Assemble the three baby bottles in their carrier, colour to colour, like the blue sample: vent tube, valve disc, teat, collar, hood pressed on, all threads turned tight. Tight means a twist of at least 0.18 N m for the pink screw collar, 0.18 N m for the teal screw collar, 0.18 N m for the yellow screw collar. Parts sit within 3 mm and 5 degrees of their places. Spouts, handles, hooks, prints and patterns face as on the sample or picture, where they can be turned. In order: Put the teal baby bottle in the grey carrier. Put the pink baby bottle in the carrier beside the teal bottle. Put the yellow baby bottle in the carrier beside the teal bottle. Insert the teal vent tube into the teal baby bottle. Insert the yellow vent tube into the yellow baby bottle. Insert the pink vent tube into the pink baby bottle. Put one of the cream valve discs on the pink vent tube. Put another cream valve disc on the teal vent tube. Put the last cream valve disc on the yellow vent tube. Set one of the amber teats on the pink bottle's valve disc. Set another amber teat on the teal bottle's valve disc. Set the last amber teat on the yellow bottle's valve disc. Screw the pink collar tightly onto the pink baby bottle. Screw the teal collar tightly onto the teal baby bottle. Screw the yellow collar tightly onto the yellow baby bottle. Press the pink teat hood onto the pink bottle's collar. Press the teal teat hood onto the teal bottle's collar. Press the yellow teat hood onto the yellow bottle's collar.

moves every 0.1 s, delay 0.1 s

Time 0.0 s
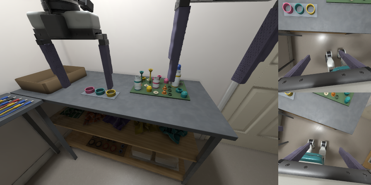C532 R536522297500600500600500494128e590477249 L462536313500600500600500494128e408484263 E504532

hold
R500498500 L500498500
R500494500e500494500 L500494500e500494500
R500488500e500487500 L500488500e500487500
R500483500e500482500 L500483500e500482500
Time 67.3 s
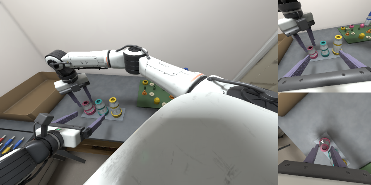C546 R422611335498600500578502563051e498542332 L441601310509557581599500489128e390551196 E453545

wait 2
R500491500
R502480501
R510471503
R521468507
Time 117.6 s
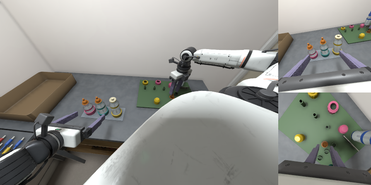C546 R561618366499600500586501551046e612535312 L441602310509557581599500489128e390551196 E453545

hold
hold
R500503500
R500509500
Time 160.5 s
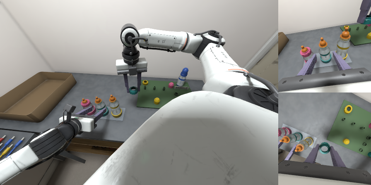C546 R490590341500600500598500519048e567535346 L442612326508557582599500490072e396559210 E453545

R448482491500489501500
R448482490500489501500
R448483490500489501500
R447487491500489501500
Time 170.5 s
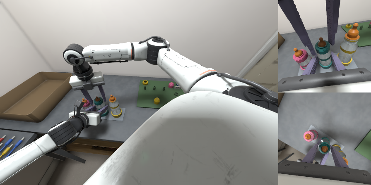C546 R443604333499600501590500543059e518538344 L443619335509557581599500490052e400562217 E453545

R500500500500448499500
R500500500501448499500
R500500500501448500500
R500500500500451500500
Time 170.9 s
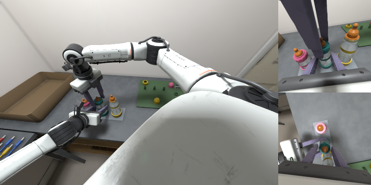C546 R443604333499600501524499597059e518538344 L443619335509557582599500490052e400562217 E453545

R500500500500470499500
R500500500500489500500
Re500496500
hold
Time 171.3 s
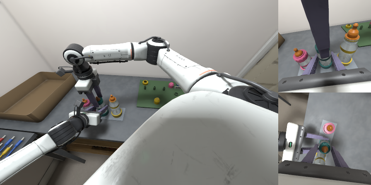C546 R443604333499600501497499600059e518538344 L443619335509557581599500490052e400562217 E453545

hold
R499500500500501500485
hold
R500500500
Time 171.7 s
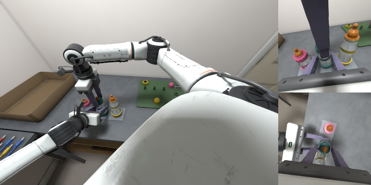C546 R443604333499600501497499600059e518538344 L443619335509557581599500490052e400562217 E453545

hold
hold
hold
R500500500500503500500
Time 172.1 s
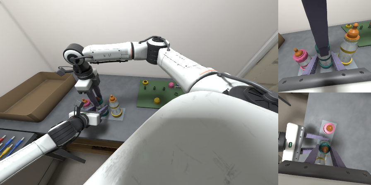C546 R443604333499600501498499600047e518538344 L443619335509557582599500490052e400562217 E453545

R500500500500521500500
R500500500500541500500
R500500500500551500500
R500500500500552501500
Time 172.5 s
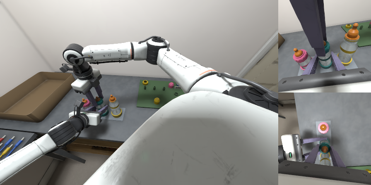C546 R443604333499600501547499588047e518538343 L443619335509557581599500490052e400562217 E453545

R500500500499552501500
R500500500499552501500e501498501
R500500500499552501500
R500500500500552501500
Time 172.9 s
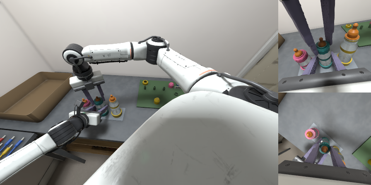C546 R443604333500600501595500530047e518538343 L443619335508558581599500489052e400562218 E453545

R500500500500553501500
R500500500500553502500
R500500500500552502500
R499500500500552502500
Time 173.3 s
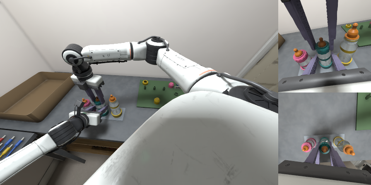C546 R443604333500600501588501453047e518538343 L443619335508557582599501489052e400562217 E453545

R499500500500552502500
R499500500500552502500
R500500500500552502500e503497502
R500500501500552502500
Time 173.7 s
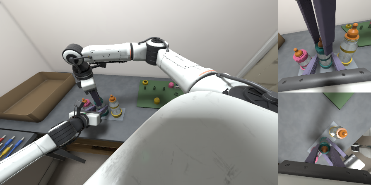C546 R443604333500600501538501408047e518539343 L443619335508557582599500490052e400563217 E453545

R500500500501552501500
R500500500501553501500
R500500500501552501500
R500500500500552501500
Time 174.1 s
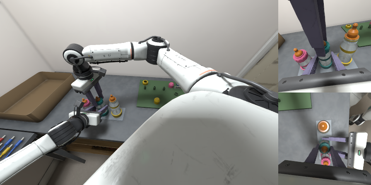C546 R443604333499600501462501408047e518538343 L443619335509557582599500490052e400563217 E453545

R500500500500552501500
R500500500500552501500
R500500500500552500500
R500500500499553501500
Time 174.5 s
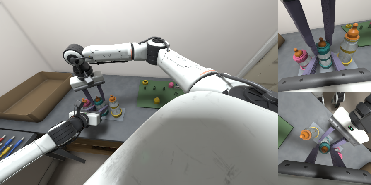C546 R443604333499600502404500471047e518539343 L443619335508557582599500490052e400562217 E453545

R500500500499553501500
R500500500499552501500
R500500500500552501500
R500500500500552501500
